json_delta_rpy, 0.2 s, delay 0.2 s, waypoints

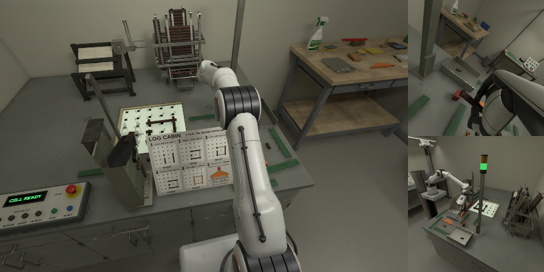R 787 -169 971, 2 -1 -100, 1 -100 1, 3, tips 24 48 154, 26 80 156, 9 64 89, -15 61 79, -32 59 72. Base. Head -12 47. Camera 21 141 1641, 67 -14 -73, -21 -98 0

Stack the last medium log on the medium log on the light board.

{"arm": {"position": {"x": -0.1, "y": -1.3, "z": -0.2}, "rotation": {"roll": 0.2, "pitch": 0.7, "yaw": 0.0}, "grip": 0.00, "thumb": {"thumb_x": 0.9, "thumb_y": 6.6, "thumb_z": -2.8}, "index": {"index_x": 1.1, "index_y": -6.6, "index_z": -3.1}, "middle": {"middle_x": 0.0, "middle_y": -1.2, "middle_z": 1.0}, "ring": {"ring_x": 0.1, "ring_y": -0.3, "ring_z": 0.1}, "little": {"little_x": 0.6, "little_y": -0.1, "little_z": -0.1}}, "base": {"forward": 13.0, "left": 67.2, "turn_left": -1.7}, "head": {"pan": 0.1, "tilt": -0.1}}
